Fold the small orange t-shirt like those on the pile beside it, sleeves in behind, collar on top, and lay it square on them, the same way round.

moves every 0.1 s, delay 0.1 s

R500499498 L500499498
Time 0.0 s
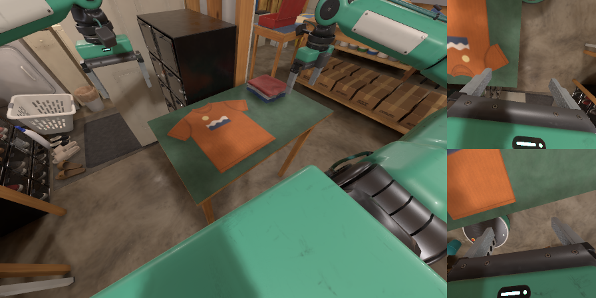C551 R567573381500600500587500550110e633538318 L424563357500600500414500449110e380522276 E470551

B500497500
B502490502
L500499499 B504479504
B506468506
B507458507
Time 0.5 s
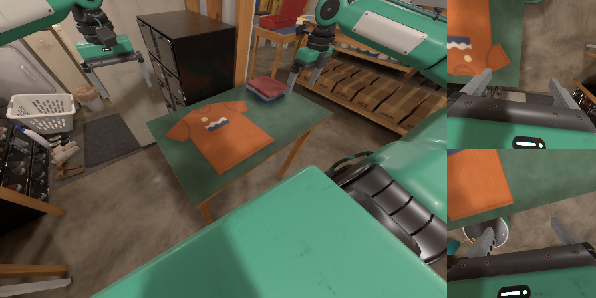C551 R568573381500600500587499550110e633538317 L425563357500600500414500449110e380522276 E470551

B508450508
B509443509
B511437511
B512434512
B512432512
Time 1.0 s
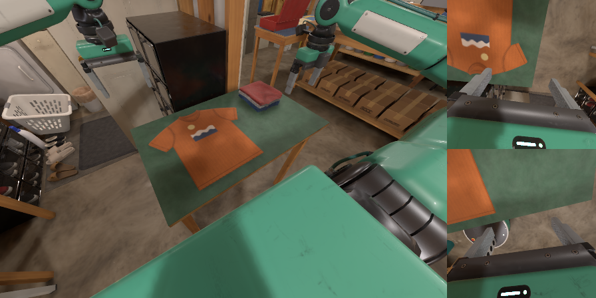C551 R568573381500600500587500550110e631538315 L425563357500600500414500449110e378522275 E470551

B511432511
B511435511
B510439510
B510443510
B508451508
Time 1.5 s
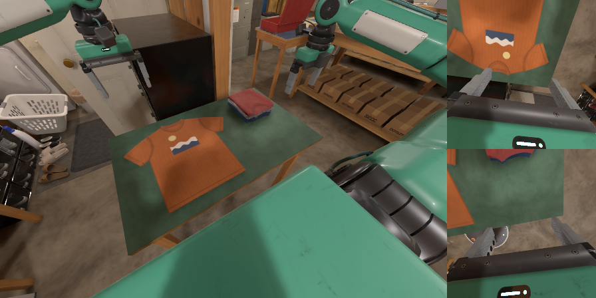C551 R567573380500600500587500550110e631538315 L424563356500600499414500449110e378522274 E470551

B507459507
B505469505
B504479504
B502491502
hold
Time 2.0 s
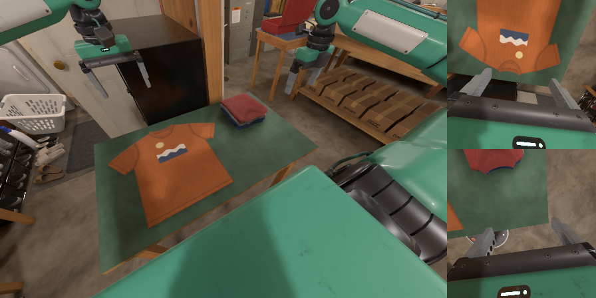C552 R567573380500600500587500550110e632538317 L424563356500600499414500449110e379522275 E470551

hold
hold
hold
hold
hold
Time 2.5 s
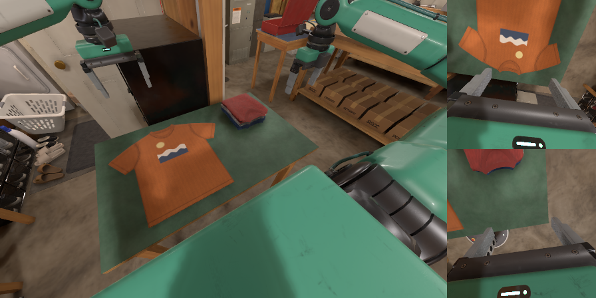C551 R568573381500600500587500550110e633538318 L425563357500600499414500449110e380522276 E470551

hold
L499499498 E501500
E514498
E539495
E567492
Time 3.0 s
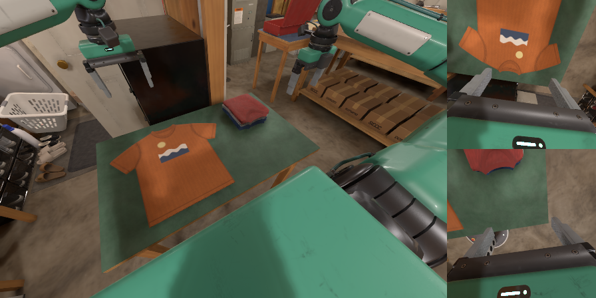C551 R571573379500600500588500548110e635538314 L428563358500600500413500451110e382522279 E472551

E580490
E572491
hold
hold
hold
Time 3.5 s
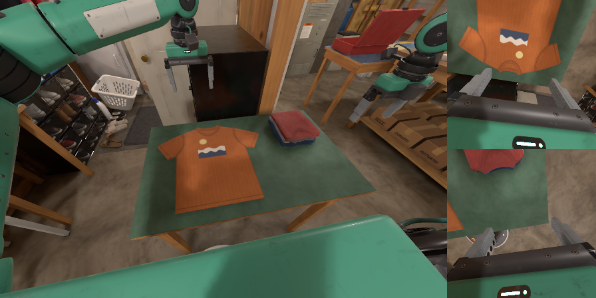C549 R615574346500600500599500516110e654539265 L472564374500600500402500483110e403523314 E491549

hold
hold
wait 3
R499501498
R498504498500501501500
R496507498500503503500
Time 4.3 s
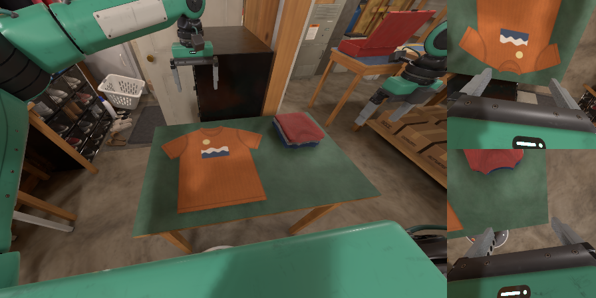C549 R616574344500600500599500515110e655539262 L474564374500600500401500484110e404523315 E491549

R494510497500504504500e502513501
R492514497500505505500e502516501
R489517497499506506500
R484521498499506508500
R479523499498506509500
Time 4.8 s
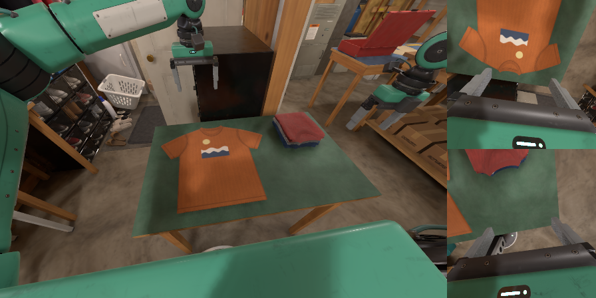C549 R612581344491600499599509506110e656547263 L474563374500600500401500484110e404523315 E491549

R472524499498506509500e500535511
R466524500497506509500e497539516 Le502500501
R459523501497505510500e494542520
R451521503497504511500e490545526
R444519503496503510500e486542532
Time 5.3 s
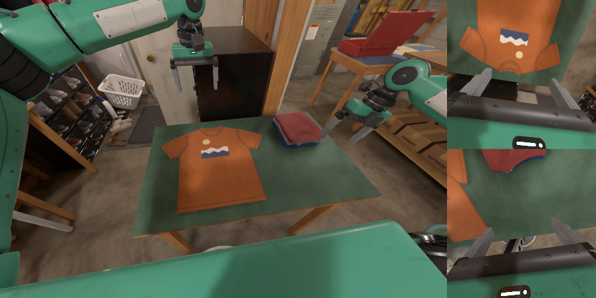C549 R595595346474597497597526496110e655564269 L474564374500600500401500484110e404523315 E491549

R437515502496501509500e482537537
R431510501496500508500e478534541
R427505498496499508500e474528544
R423500495496498506500e469522549
R422496490496496504500e465515552
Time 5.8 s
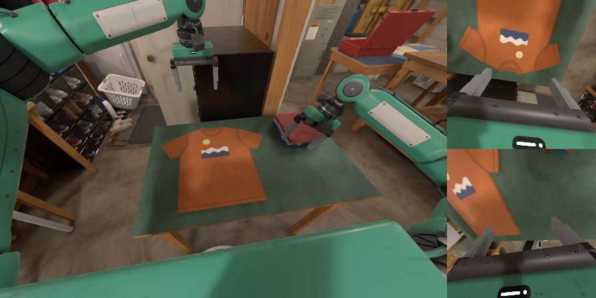C549 R561601347460591490592539492110e646582287 L474564374500600500401500484110e404523315 E491549

R422492485497495502500e462508553
R425490480498495501500e459501551
R428489475499494499500e457494550
R434489472500494497500e454485548
R440490468501494495500e453480545
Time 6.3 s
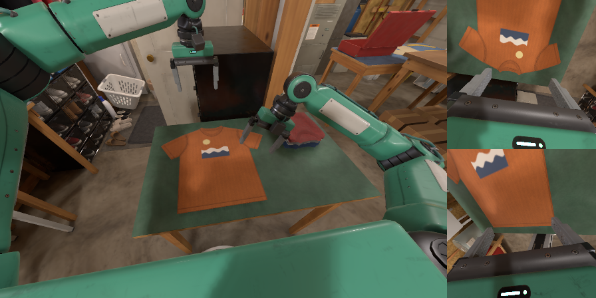C549 R522597338461591482592539499110e626585314 L475563374500600500401500484110e404523315 E491549

R448491466501494493500e455476540
R455494466502495492500e456472535
R462497467504495491500e455468531
R469499467505496491500e458466525
R476501470505497491500e460465519
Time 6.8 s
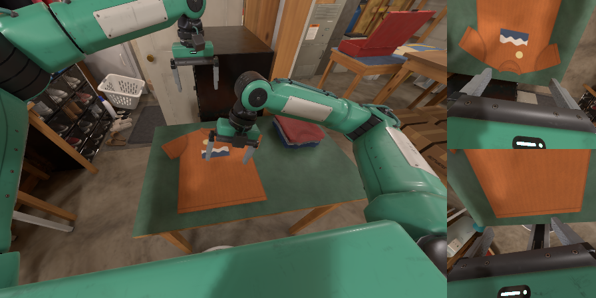C549 R498594321477596484596525510110e602570334 L475563374500600499401500484110e405522315 E491549

R482502473506498491500e464466515 Le501502501
R487505476506498491500e468470512
R491505481506498492500e471472508
R494503485505499493500e475474505
R497504486505500494500e479478503
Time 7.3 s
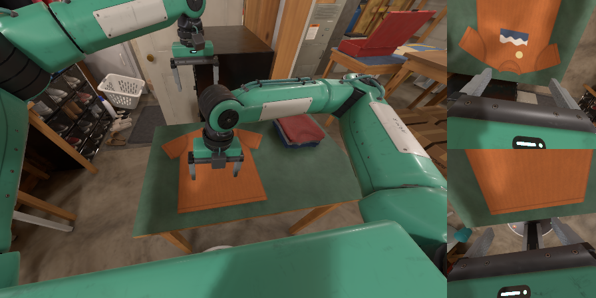C549 R490596309493600494599508515110e583553342 L475563374500600499401500484110e405523315 E491549

R499504489504500495500e485484502
R499503493503500496500e488488501
R500502496502500497500e492491500
hold
R500499498
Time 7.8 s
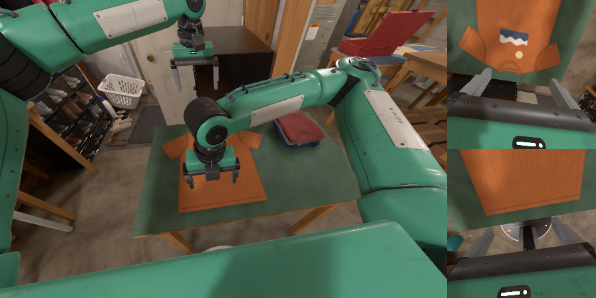C549 R490598305500600500599500515110e574544343 L475564374500600499401500484110e405523315 E491549

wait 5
R500499498
hold
hold
hold
R499501499 L499504500500506500500
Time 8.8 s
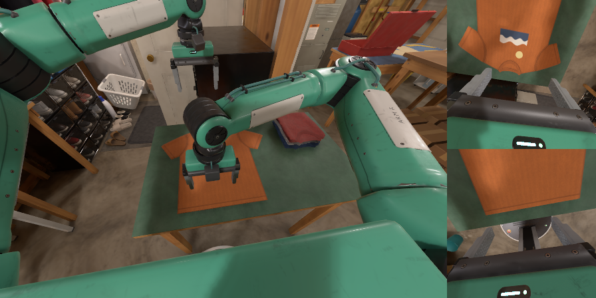C549 R489598305500600500599500515110e574544343 L475564374500600500401500484110e405523315 E491549

R498503499501500500496 L498508502500512500496
R498505498 L497511503500515500500
R498505498500500500495 L497511503500516500500
R497505498 L498511502500516500500
R497505498 L498510502500516500496
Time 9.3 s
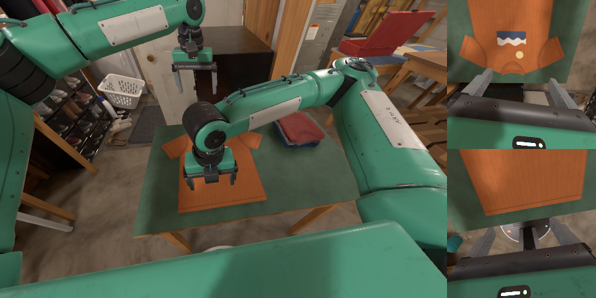C549 R489600305500600500599500515104e573545343 L474568375500600499400500503106e404526316 E491549

R497505498 L498511503500516500500
R497506498500500500496 L497512504501517500500e499508502
R497506499 L497512504501517500500e500507502
R498506499 L497512503500518500496
R498505498 L497512503500518500500
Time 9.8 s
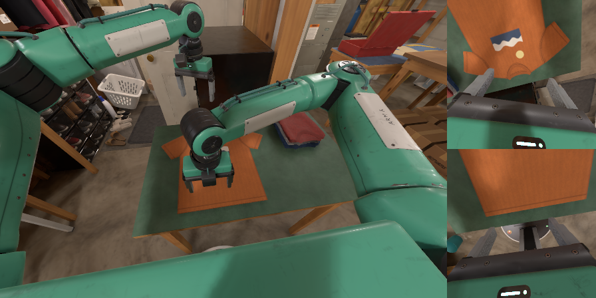C549 R487603304500600500599500515100e571547344 L472574378500600500406500533102e403530317 E491549

R497505498500500500495 L497512504500518500497
R496506498 L497513504500518500500
R497506498 L497513503500518500500
R497506498 L497513504500519500500
R497506498500500500495 L497513504500519500496e501507502
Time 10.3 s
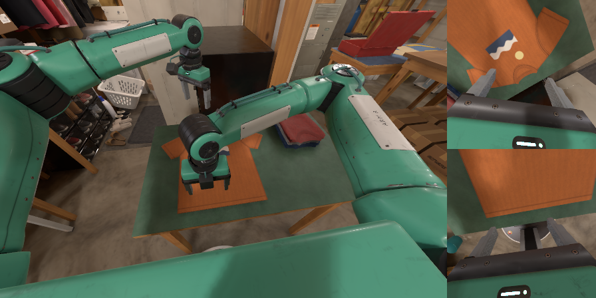C549 R486606304500600500599500515095e569549344 L471581380500600499421500562095e403536318 E491549

R497506498 L497513504500519500500
R497506499 L497513504501519500497
R497506498 L497514503501520500500
R497506498501500501495 L497514504500520500500
R497507498 L497514504500520500500
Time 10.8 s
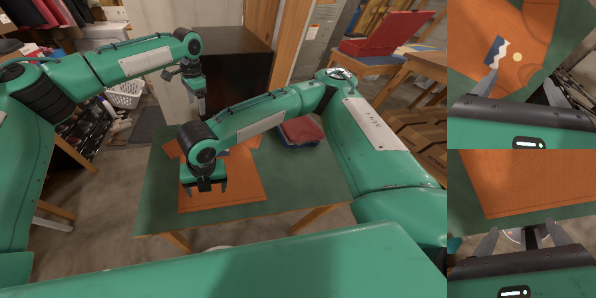C549 R484610304500600500599500515090e567551345 L469589383500600500448500585088e402540319 E491549

R497507498 L497514504500519500495
R497507498 L497514504500519500500
R497506498500500500495 L496513504500520500500
R497506499 L497513504501520500500e502507502
R497506499 L497514504501520500495e501507501
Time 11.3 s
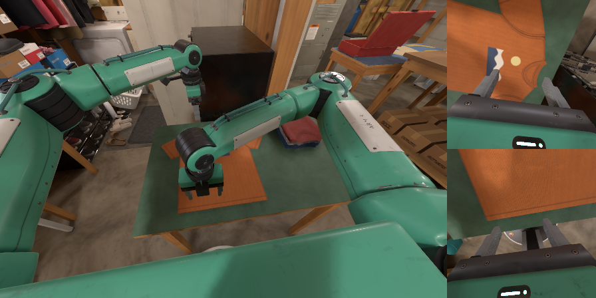C549 R482614303500600500599500515080e565553345 L468596385500600499481501598083e402546320 E491549

R497506498 L497514504500520500500e503508502
R497507498500500500495 L496514504500520500500
R497507498 L497513504500520500500
R497506498 L497514504500520500495
R497506498 L497513504501520500500
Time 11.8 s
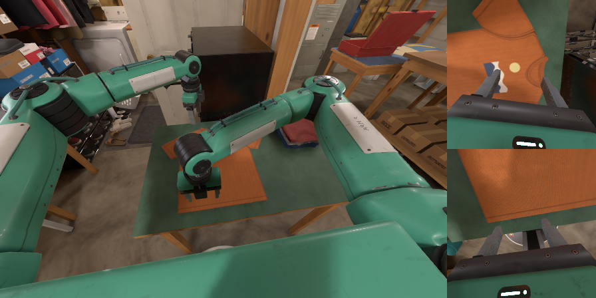C549 R481618303500600500599500515075e563556345 L466604388500600499517501598078e402550320 E491549

R497506499500500500496 L497513504501519500500
R497506498 L497513504500519500500
R497506498500500500497 L497514504500519500495
R497506499 L497513504500519500500e505505502
R497506499 L498513503500519500500e505506502
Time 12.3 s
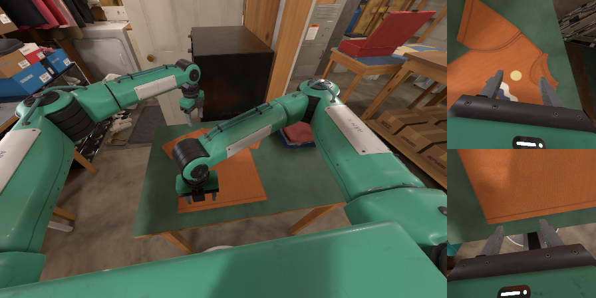C549 R479621302500600500599500515068e561558345 L464612391500600500550500586068e403555321 E491549

R498506498 L498511504501518500500
R498505498500500500496 L497513504501518500496
R497506498 L497513504500518500500
R497506499 L498512503500517500500
R498506498 L498512503500517500500
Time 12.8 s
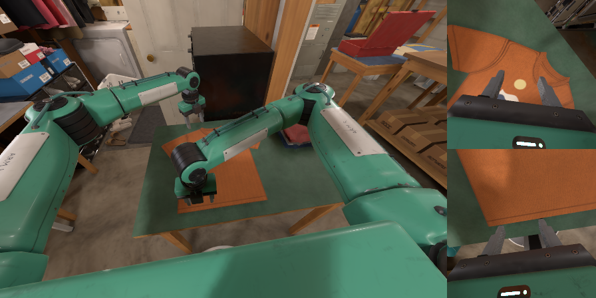C549 R477625302500600500599500515064e559560345 L462619393500600500576500565064e404558321 E491549

R498505498500500500496 L497511503501517500496
R497505498 L497511503501517500500
R497505498 L497511504500516500500
R497505499 L498511504500516500500e507506502
R498505499501500500496 L498510503500515500496e507505502
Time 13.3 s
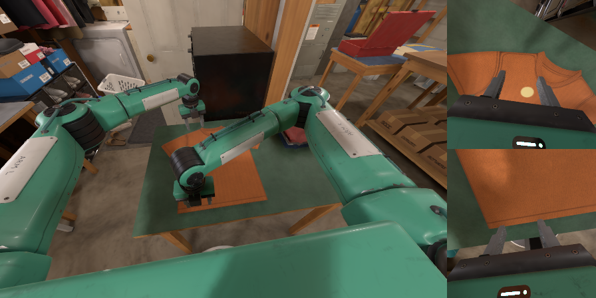C549 R476628302500600500599500515060e557562345 L461625395500600500592500539060e405562322 E491549

R498505499 L498510502501515500500e505505502
R498504498 L498509502501514500500
R499503498 L499506501500509500500
L500501500500503500500
hold
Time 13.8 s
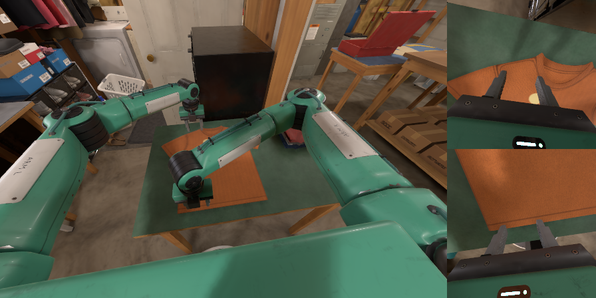C549 R475630301500600501599500515056e556564345 L460631397500600500599500515056e407564322 E491549

L500499499
R500500500 L500499499
R500505501 L500505498
R501511502 L499510497
R501513503 L498512497
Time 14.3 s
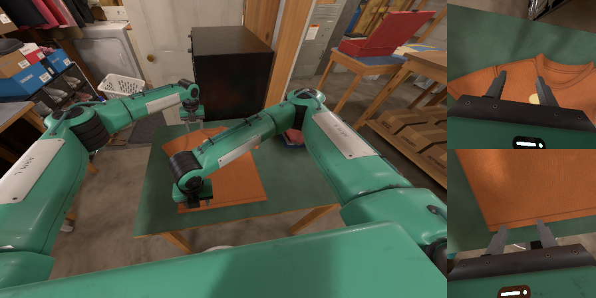C549 R475631302500600501599500515056e555564345 L460632397500600500599500515056e406565322 E491549

R501511503 L498510497
R500508501e501502500 L499508498
R500506500 L500506499
R500504499 L501504499
R500504499 L501503499
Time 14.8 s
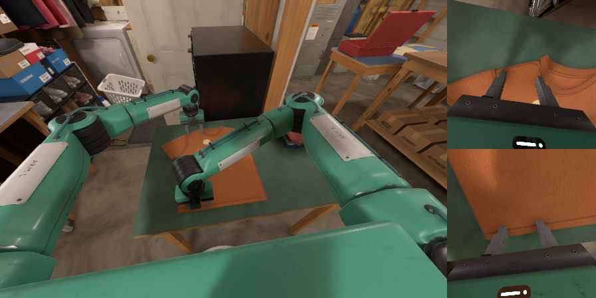C549 R475637303500600501599500515056e556567345 L459637397500600500599500515056e406568321 E491549

R500505499 L500503499
hold
R500506499
hold
hold
R500504499499500500495 L500503499500500500495
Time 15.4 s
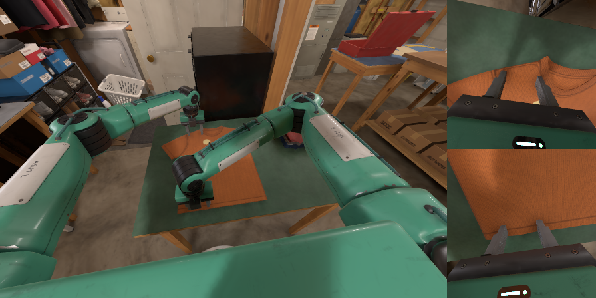C549 R474637303500600501599500515056e556567345 L459638397500600500599500515056e406568322 E491549

R500503499499500500490 L500502499500500500490
hold
R501503499500500501497 L500502499500500500497
hold
R501503499500500500495 L500502499500500500495
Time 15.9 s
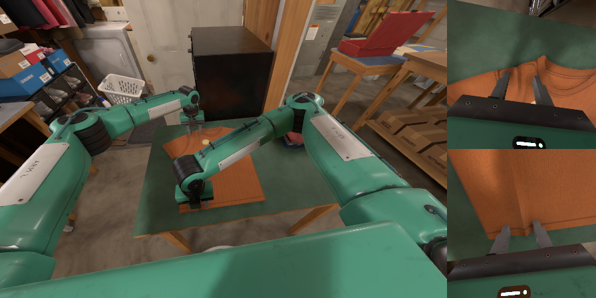C549 R475637303499600500599500515044e556567345 L459637397500600500599500515044e406568322 E491549

hold
R500503499500500500496 L500502499500500500496
hold
R500503499500500500495 L500502499500500500496
hold
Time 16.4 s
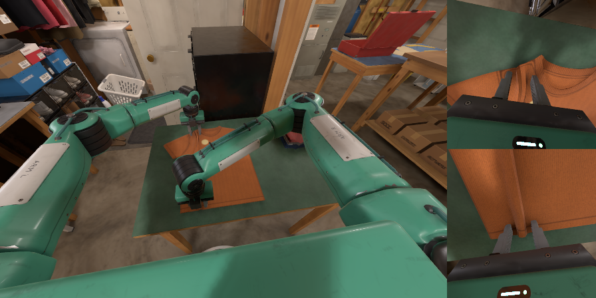C549 R475637303500600500599500515032e556567345 L459638397500600500599500515032e406568322 E491549

hold
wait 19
R500503499500500500496 L500502499500500500495
hold
hold
hold
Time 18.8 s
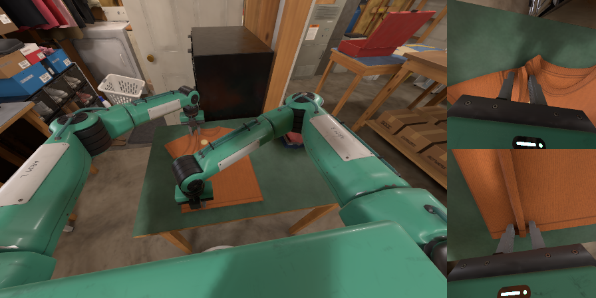C549 R474637303500600501599500515028e556567345 L459638397500600500599500515027e406568322 E491549

R501503499500500500495 L500502499500500500496
hold
R501503499500500500495 L500502499500500500496
hold
R501503499500500500496 L500502499500500500495
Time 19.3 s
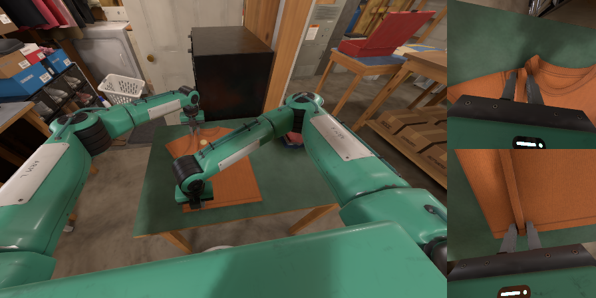C549 R474637303500600501599500515020e556567345 L459638397500600500599500515020e406568322 E491549

hold
hold
hold
R500503499499500500495 L500502499500500501496
hold
R501503499500500500496 L500502499500500500496
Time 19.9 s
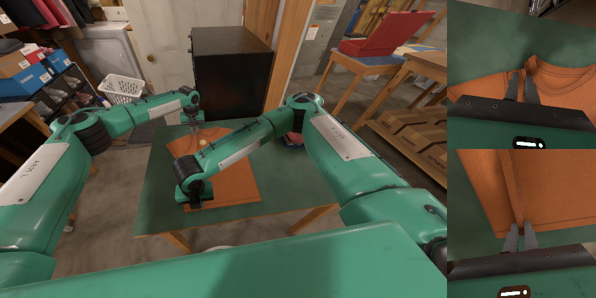C549 R474637303500600500599500515012e556567345 L459638397500600500599500515012e406568322 E491549

hold
R501503499500500500497 L499502499500500500497
hold
hold
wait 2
R500503499500500499490 L500502499500500500490
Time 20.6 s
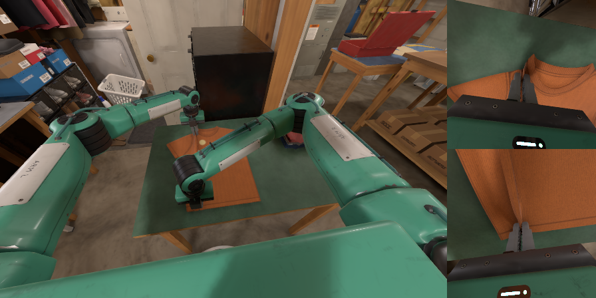C549 R475637303499600500599501515005e556567345 L459637397500600500599500515005e406568322 E491549

hold
hold
hold
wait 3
R501498499500499500500 L499498499
R501492498 L499493499500499500500
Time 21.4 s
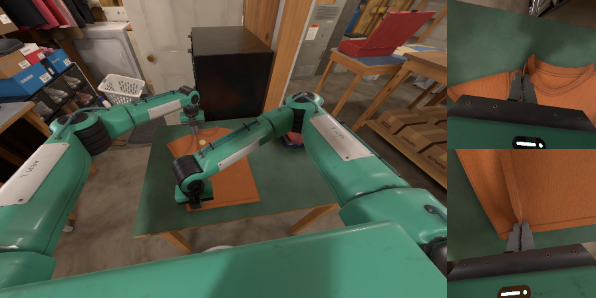C549 R474637303500600501599500515004e556567345 L459637397500600500599500515005e406568322 E491549

R502487498500498500500 L499487499500498500500
R503483498500498500500 L498482498500497500500
R507481499500497500500 L496479497500497500500e497488500
R510479499500495500500 L494478496500496500500
R513477499500493500500 L491476495500493500500
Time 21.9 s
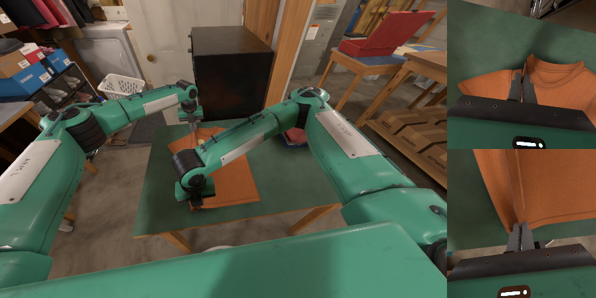C549 R477629303500600501598500520004e558563345 L458630396500600500598500519004e404565321 E491549

R516476499500492500500 L490476492500491500500
R520475500500490500500 L487474490500489500500
R523475501500488500500 L486474489500489500500
R523476502500487500500 L485475488500488500500
R521479502500489500500 L487479488500488500500
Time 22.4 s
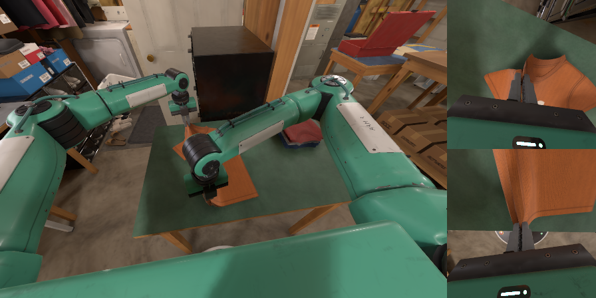C549 R486617303500600501593500537004e568555345 L452618392500600501593500536004e396558318 E491549

R513487501500493500500 L491488491
R506495500 L496495496499497500500e499494499
Re501498500 Le505497501
hold
hold
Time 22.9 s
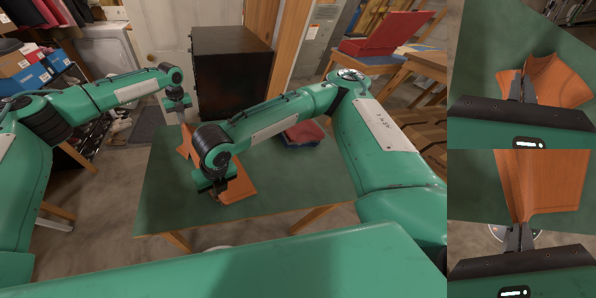C549 R491612304500600501590500544004e575551344 L449613389500600500590500544004e391554316 E491549

hold
L500499499
L500498499
L500498498
hold
hold
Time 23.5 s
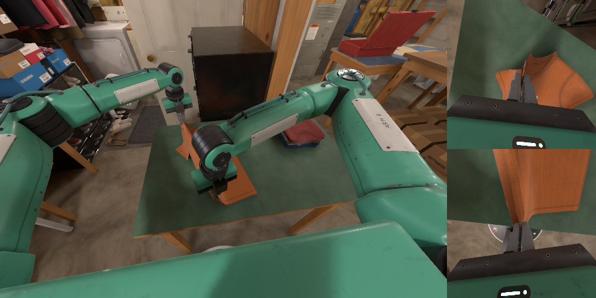C549 R491612304500600501590500544004e574551344 L449613389500600500590500544004e391555316 E491549

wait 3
R506494500500496500500 L497493495500496500500
R513488502500492500500 L492487491500492500500
R518484504500490500500 L489483487501490500500
R518484504500489500500 L489483485500490500500
R519483505500489500500 L488482484500489500500
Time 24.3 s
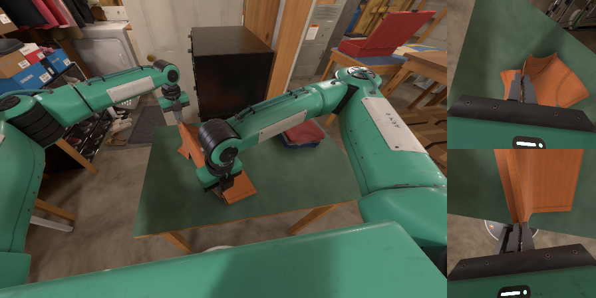C549 R495609305500600501585500552004e580549342 L446610386500600500585500552004e387553314 E491549

R520483507500488500500 L488482483500488500500
R521482509500487500500 L488482481500487500500
R522481509500486500500 L488480479499486500500
R522480510500485500500 L488480477499485500500
R522480512500485500500 L488480475500485500500e483489486
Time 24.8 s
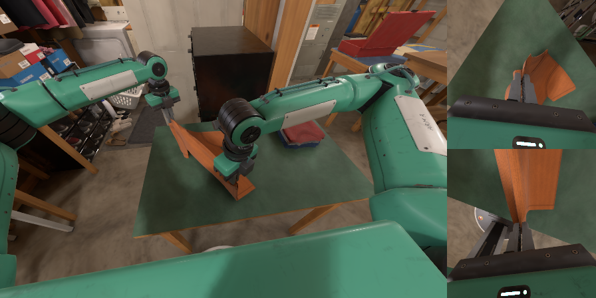C549 R506600309499600500572500570004e595546338 L440600377500600500572500569004e378549308 E491549

R521479514501485500500 L488479474500484500500e482488484
R520479515501484500500 L489477472499484500500e483489484
R519479516500483500500 L491477471499484500500e485490485
R518478518500483500500 L493478470500484500500e485490484
R517478518501484500500 L494478469500483500500e486490484
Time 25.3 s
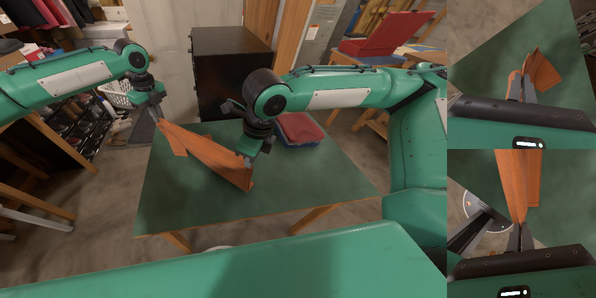C549 R517589317499600500549500587004e609544331 L434590364500600500550500587004e368543299 E491549

R515478518501484500500 L495478468499484500500e487490484
R513478518500484500500 L496477469499484500500
R512478518500485500500 L498477470499485500500
R510478518501486499500 L499477471500486500500
R508478516501487499500 L500478473500487500500
